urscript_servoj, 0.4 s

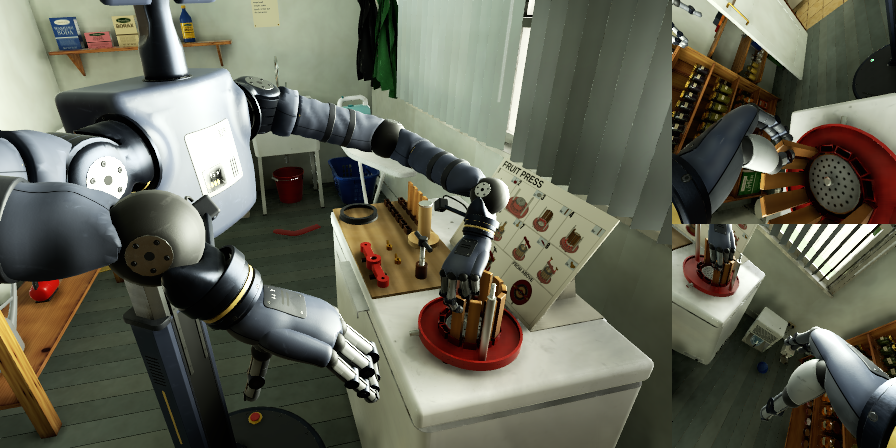R joints -2 109 -2 128 97 -39 10, 430 -311 325, 0 0 -100, 87 50 0, 96, tips 15 -12 123, 21 106 124, 4 106 125, -13 107 122, -28 104 102. L joints 67 34 -80 73 111 -68 -91, 554 114 136, 14 -9 -99, 43 90 -2, 10, tips 14 -35 124, 23 -60 125, 6 -60 125, -10 -43 56, -22 -42 51. Torso joints 840. Base. Camera 579 -576 667, -33 82 -46, 93 35 -5
servoj([-0.0313, 1.9025, -0.0413, 2.2329, 1.6880, -0.6765, 0.1735]) # right
rq_move(0) # right
set_thumb([0.015, -0.012, 0.123]) # right
set_index([0.021, 0.106, 0.124]) # right
set_middle([0.004, 0.106, 0.125]) # right
set_ring([-0.013, 0.107, 0.122]) # right
set_little([-0.028, 0.104, 0.102]) # right
servoj([1.1683, 0.5923, -1.3950, 1.2659, 1.9342, -1.1839, -1.5820]) # left
rq_move(229) # left
set_thumb([0.014, -0.035, 0.124]) # left
set_index([0.023, -0.060, 0.125]) # left
set_middle([0.006, -0.060, 0.125]) # left
set_ring([-0.010, -0.043, 0.056]) # left
set_little([-0.022, -0.042, 0.051]) # left
set_torso([0.840])
set_base([0.000, 0.000, 0.0000])

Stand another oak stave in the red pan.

servoj([-0.0281, 1.9031, -0.0432, 2.2353, 1.6867, -0.6766, 0.1758]) # right
servoj([1.1990, 0.6486, -1.3657, 1.3542, 1.9430, -1.2001, -1.5023]) # left
rq_move(193) # left
set_thumb([0.014, -0.028, 0.124]) # left
set_index([0.023, -0.066, 0.125]) # left
set_middle([0.006, -0.066, 0.125]) # left
set_ring([-0.010, -0.041, 0.062]) # left
set_little([-0.021, -0.040, 0.056]) # left
set_base([0.000, 0.000, 0.0002])
